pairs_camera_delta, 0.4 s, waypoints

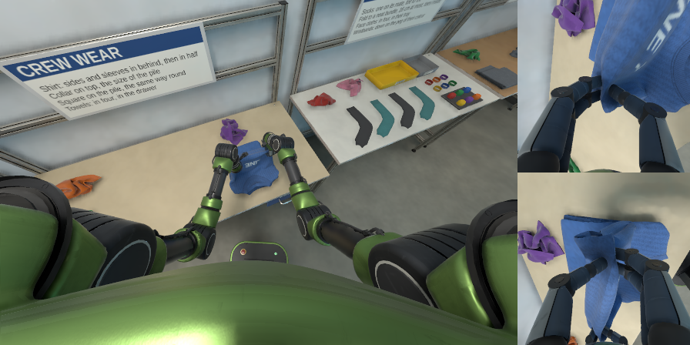R 45 -131 978, -11 22 97, 53 84 -13, 4, tips 0 -3 140, 12 18 146, -12 18 146. L -147 -55 939, -24 -13 96, 55 80 25, 3, tips 0 14 143, 12 -7 147, -12 -6 146. Base. Head 3 63. Camera 1825, 0 -45 -89

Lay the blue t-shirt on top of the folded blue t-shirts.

R: position x=-3 y=-3 z=+10 rotation rx=-0.2 ry=+0.2 rz=+0.0 grip=-4 thumb thumb_x=+0 thumb_y=+21 thumb_z=-15 index index_x=+0 index_y=-23 index_z=-10 middle middle_x=+0 middle_y=-24 middle_z=-11 | L: position x=-3 y=-3 z=+9 rotation rx=-0.5 ry=+0.2 rz=-0.1 grip=-3 thumb thumb_x=+0 thumb_y=-30 thumb_z=-17 index index_x=+0 index_y=+27 index_z=-16 middle middle_x=+0 middle_y=+25 middle_z=-15 | base forward=+0 left=+0 turn_left=-0.1
